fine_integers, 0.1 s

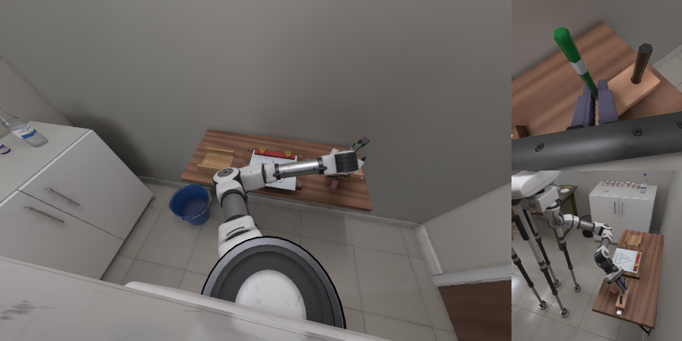R 774 -263 93, 69 -33 -64, -44 -90 -1, 6. Base. Camera 244 14 626, 60 11 -79, 18 -98 0
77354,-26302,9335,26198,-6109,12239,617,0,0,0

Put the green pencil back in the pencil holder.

77334,-26284,8457,26191,-6125,12239,7,-12,8,0
